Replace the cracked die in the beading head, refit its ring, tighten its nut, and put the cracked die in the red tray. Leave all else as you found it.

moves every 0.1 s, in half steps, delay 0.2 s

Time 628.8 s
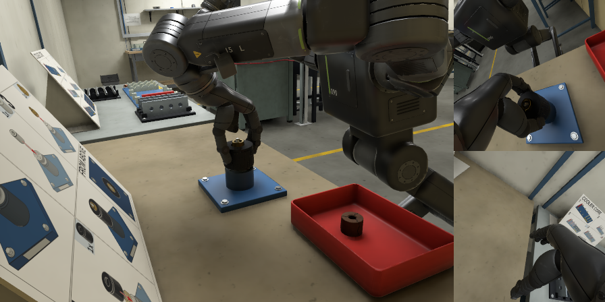C520 R481523486500600500401500483096t515488623i521606624m504606625r487607622l472604602e513500564 L504556393500600501420500439047t524483624i522420626m505422625r490457556l478458551e552501352

hold
Lt490460486
L502498501
L502498501
L502498501500500500500
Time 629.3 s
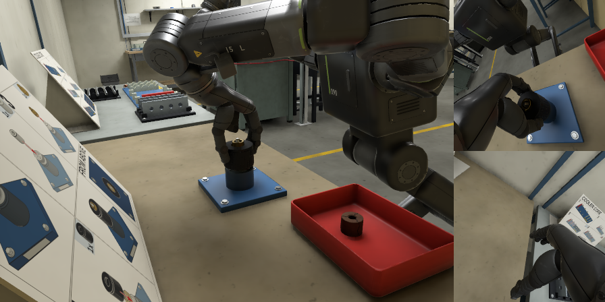C520 R481523486500600500401500483096t515488623i521606624m504606625r487607622l472604602e513500564 L504556393499600501423500436047t517483624i523420626m505422625r490457556l478458551e553501351

hold
Lt493460486
hold
L502498501500500500500
hold
hold
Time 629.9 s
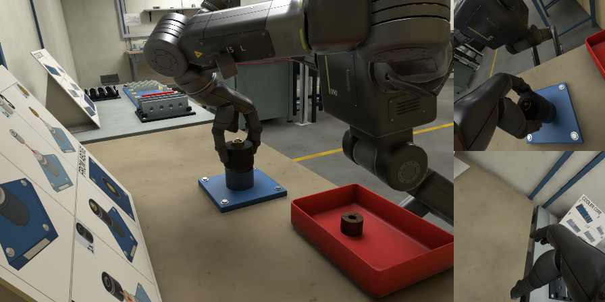C520 R481523485500600500401500483096t515488623i521606624m504606625r487607622l472604602e513500564 L504556393499600501424500435047t515483624i523420626m505422625r490457556l478458551e554502351

hold
L502498501500504500500t496466490i499521496m500517495
L502498501498506499500t497485497i500509499m501508498
L502496501t500501500i500499500m500499500
L502492501t500501500i500499500
L502474501t499501500i500498500m500498500
L504450501t500501500i500498500m500498500
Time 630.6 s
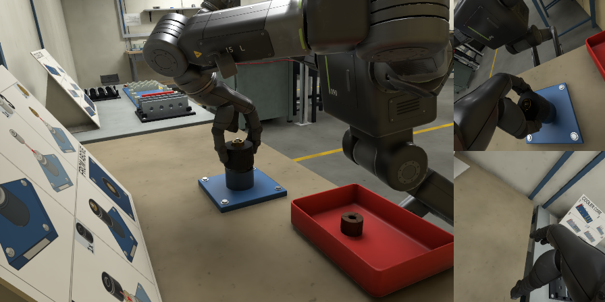C520 R481523486500600500401500483096t515488623i521606624m504606625r487607622l472604602e513500564 L504556393500600501424500436051t515485624i523419626m505421625r490457556l478458551e553501351

L508420502500502500500t500504500i500496500m500496500
L515400504t500511500i500491500m500491500r500500503l500501501
L537398510t500511500i500490500m501490500r500502506l501502505
L558408514499502498500i500494500m501494500r500501504l501501504
L574422518t501502500i500499500r500502505l501501506
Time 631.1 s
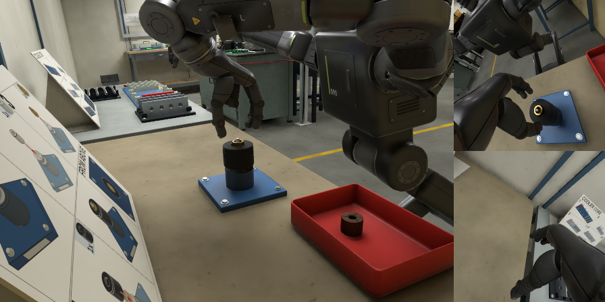C520 R481523485500600500401500483096t515488623i521606624m504606625r487607622l472604602e513500564 L506538393500600501423500437065t514493624i523412626m505413625r490457558l478459551e556494352

L578432519i500502500r500501504
L562452515r500502503l500501504
L541470511r500500502
L519486505r500500502
hold
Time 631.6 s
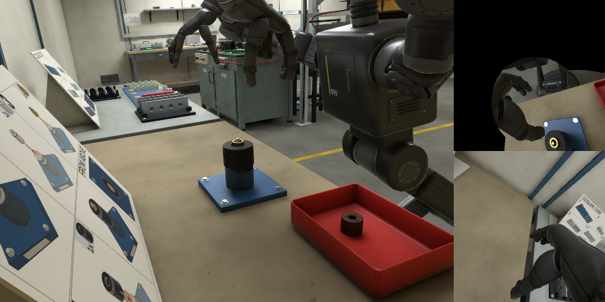C520 R481522485500600500401500483096t515488623i521606624m504606625r487607622l472604602e513500564 L523521397500600500422500437073t515497624i523409626m506409625r490460565l478461559e567488349

hold
hold
hold
hold
hold
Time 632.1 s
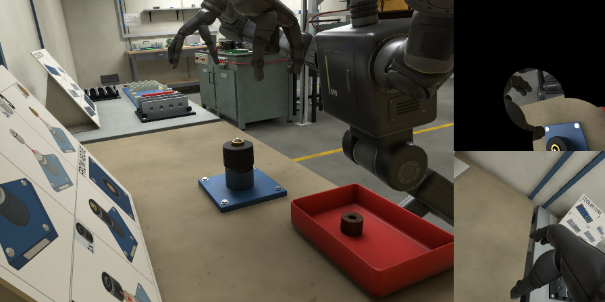C520 R481523485500600500401500483096t515488623i521606624m504606625r487607622l472604602e513500564 L524521397501600500422501437072t515497624i523409626m506409625r490460566l478461559e567488349

hold
hold
hold
hold
hold
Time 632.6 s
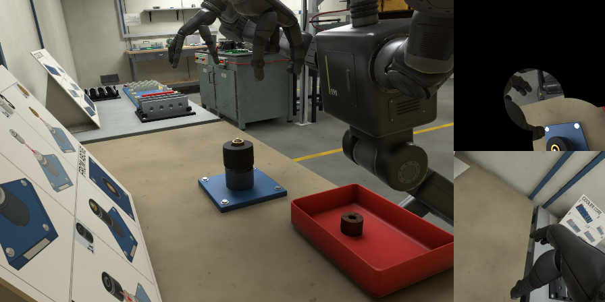C520 R481523485500600500401500483096t515488623i521606624m504606625r487607622l472604602e513500564 L524521397501600500422501437072t515497624i523409626m506409625r490460566l478461559e567488349

done
